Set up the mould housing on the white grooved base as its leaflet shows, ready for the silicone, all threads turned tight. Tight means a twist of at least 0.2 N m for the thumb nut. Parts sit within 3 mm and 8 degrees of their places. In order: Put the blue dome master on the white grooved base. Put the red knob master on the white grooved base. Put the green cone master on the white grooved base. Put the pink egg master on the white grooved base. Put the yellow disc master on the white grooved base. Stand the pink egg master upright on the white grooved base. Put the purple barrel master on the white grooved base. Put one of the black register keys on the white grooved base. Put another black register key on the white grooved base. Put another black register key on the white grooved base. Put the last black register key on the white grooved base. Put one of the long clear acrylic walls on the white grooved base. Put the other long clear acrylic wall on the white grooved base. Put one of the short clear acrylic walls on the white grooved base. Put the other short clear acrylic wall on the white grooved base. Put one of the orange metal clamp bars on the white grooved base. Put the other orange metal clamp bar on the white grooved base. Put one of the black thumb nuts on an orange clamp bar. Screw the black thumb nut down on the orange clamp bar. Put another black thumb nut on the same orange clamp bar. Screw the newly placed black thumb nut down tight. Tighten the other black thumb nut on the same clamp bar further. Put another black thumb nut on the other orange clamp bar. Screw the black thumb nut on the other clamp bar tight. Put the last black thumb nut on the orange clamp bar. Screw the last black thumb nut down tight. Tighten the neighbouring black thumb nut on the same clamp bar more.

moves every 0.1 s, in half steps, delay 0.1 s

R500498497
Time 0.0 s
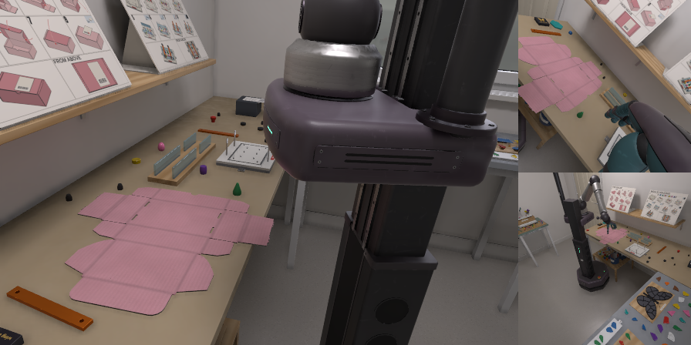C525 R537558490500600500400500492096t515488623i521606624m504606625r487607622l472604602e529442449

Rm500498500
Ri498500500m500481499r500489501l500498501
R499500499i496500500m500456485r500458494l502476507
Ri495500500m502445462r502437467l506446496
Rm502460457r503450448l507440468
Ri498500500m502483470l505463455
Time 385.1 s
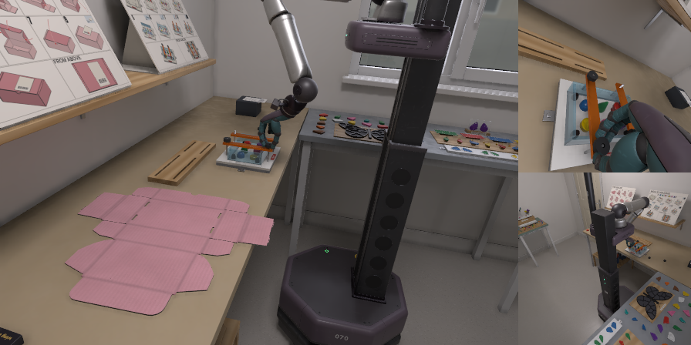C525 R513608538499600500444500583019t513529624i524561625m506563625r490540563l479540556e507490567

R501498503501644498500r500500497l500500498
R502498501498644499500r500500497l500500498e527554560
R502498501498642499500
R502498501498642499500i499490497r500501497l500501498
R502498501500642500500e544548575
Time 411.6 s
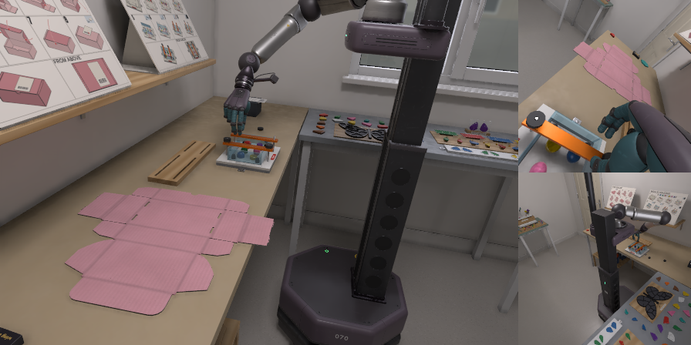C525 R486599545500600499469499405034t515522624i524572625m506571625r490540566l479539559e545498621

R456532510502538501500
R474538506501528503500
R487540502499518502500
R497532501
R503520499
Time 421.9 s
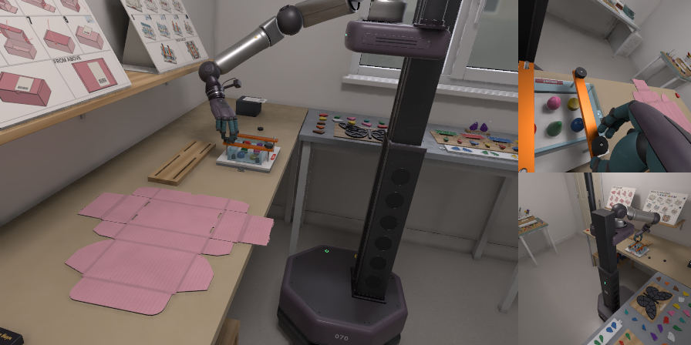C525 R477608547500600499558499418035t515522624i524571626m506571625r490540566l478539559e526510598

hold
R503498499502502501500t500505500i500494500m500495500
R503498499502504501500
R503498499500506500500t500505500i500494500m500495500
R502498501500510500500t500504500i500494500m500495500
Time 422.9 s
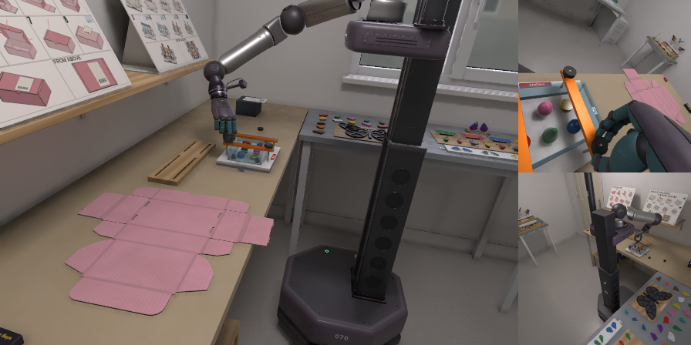C525 R477608546500600500538500407022t514526624i524563626m506563626r490540566l478539559e529510602

R502498501500570500500t505534487i497482494m499484493
R502498501499564502500t505526491i498486495m499488495r500500497l501500497
R500498500499552502500t507528489i497485494m499486494r500500497
R500498500499542502500t510531487i497484494m500484493l500500498
R500498500500536500500t511535485i496482493m500483492r500500497l500500498
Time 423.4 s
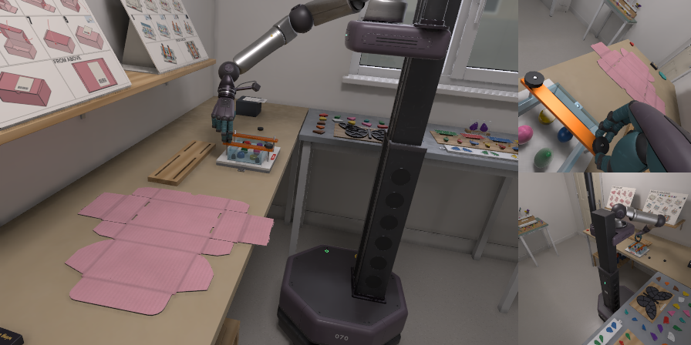C525 R477608547500600500491500400017t510530624i525561625m506563625r490540561l479539555e539508613

R500498500500532500500t511534485l500500498
R500498500500528500500r500501497l500501498
R500498500500526500500t512534485l500501498
R500498500500522500500
R500498500500516500500m498482491r499501499l500501499
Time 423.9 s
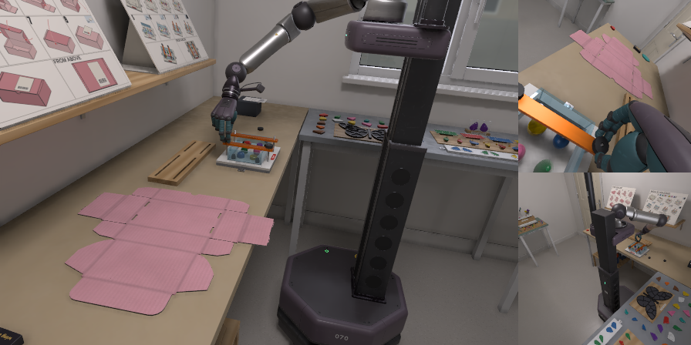C525 R477608547500600500473500404017t511530624i525561626m508563625r490540557l479540552e540506615

hold
hold
R503498499t512535484r500502499
hold
hold
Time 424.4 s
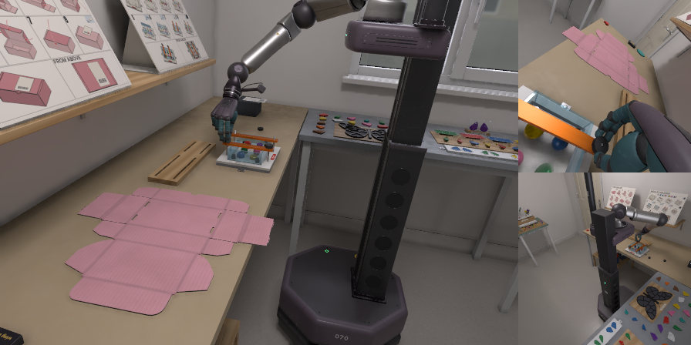C525 R477608547500600500468500405017t512530624i525561626m508563625r490543556l478541551e540505616

R503498499500514500500
R503498499500528500500t513535484i496481492l500501500
R503498499502540501500
R501498498502544501500
R503498499500544500500
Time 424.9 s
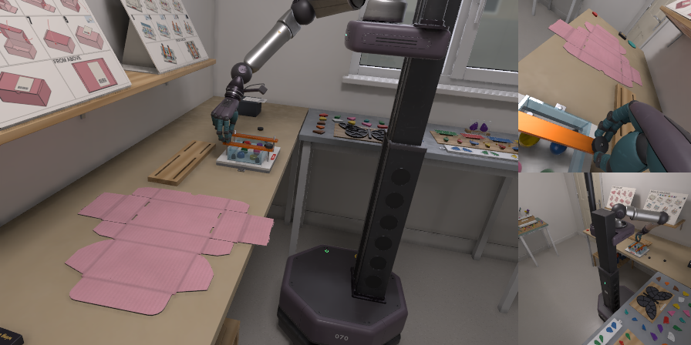C525 R477608547500600500454500411017t513530624i526561626m508563625r490543556l478542551e539501616

R503498499500540500500
R503498499499528502500
hold
Rt514535484m497482491
hold
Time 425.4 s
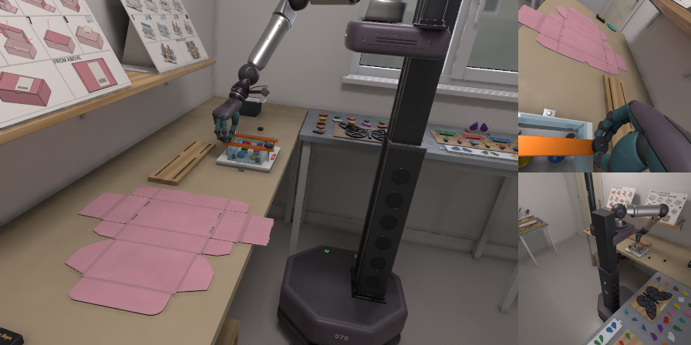C525 R477608547500600500436499423017t513530624i526561625m507563625r490543556l478542551e531489612

hold
R501498498501514498500m501484493
R501498498501528498500
R503498499500540500500
R503498499500546500500
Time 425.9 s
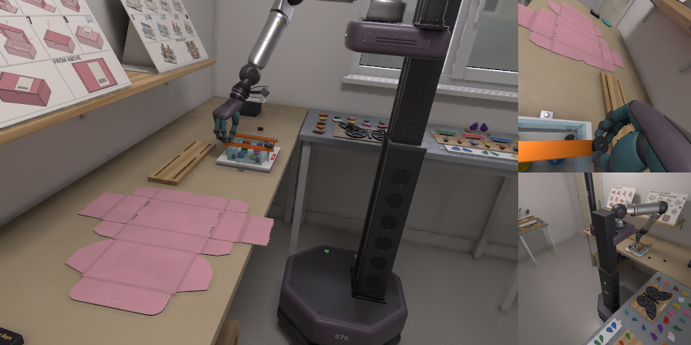C525 R477608547500600500428500431017t515529624i526561625m506562625r490543556l478542551e524482605

R503498499500546500500
R503498499502542501500
R503498499502528501500
R503498499502516501500
hold
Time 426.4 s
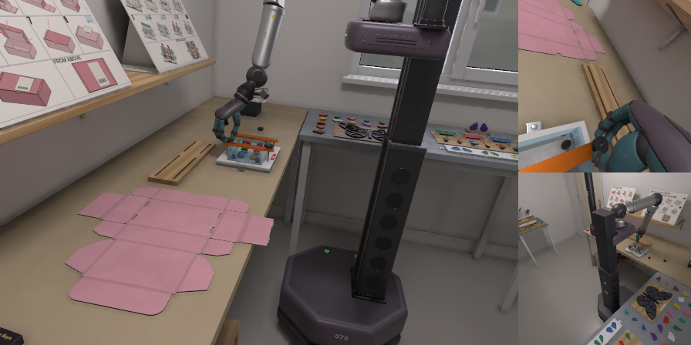C525 R477608547500600500414500449017t515529624i526560625m506562625r490543556l478542551e516475593

hold
hold
R503498499500514500500t513535483m499483491
R503498499500524500500
R503498499500534500500
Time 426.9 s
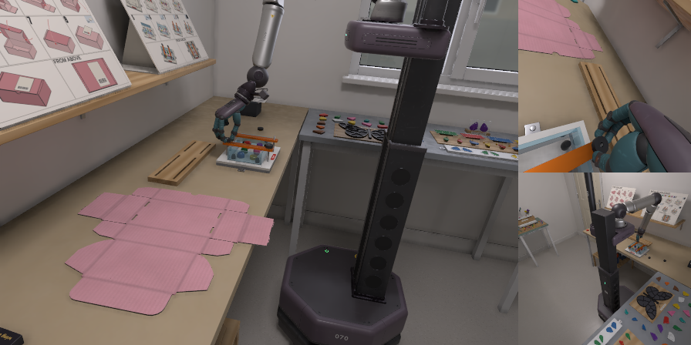C525 R477608547500600500411500455017t515530624i526561625m506562625r490543556l478542551e514474589

R503498499500536500500e471482430
R501498498500528500500
Ri494480491e480488448
hold
R502498501
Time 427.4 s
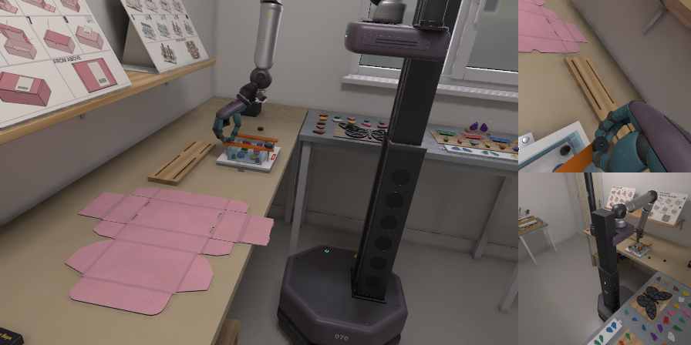C525 R477608546500600500405500469017t515529624i524561625m506562625r490543556l478542551e511472581

Ri498481492m499483492
hold
R501498503500498500500t507519494i499490497m500491497
R502498501500494500500t499500500i498500500m501500500
R502498501500482500500t499497500i498502500m500502500
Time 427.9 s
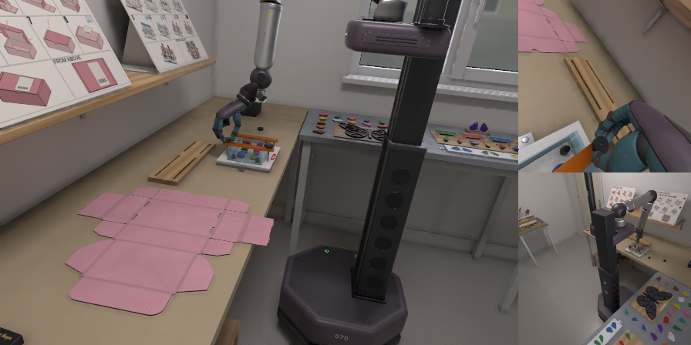C525 R477608546500600500405500468019t514528624i524562626m506563625r490543556l478542551e510472580

R502498501500472500500t500496500i498504500m500504500
R503500499500452500500t501493500i499509500m500509500r500499502l500499501e537520583
R505500498498432499500t501494500i499509499r500500504l501498505e574558642
R505500498498414499500t501497500i501505499m500504500r500499503l500499503
R500496504502406501500t501500500i501501500r500498506l501498505e656656683
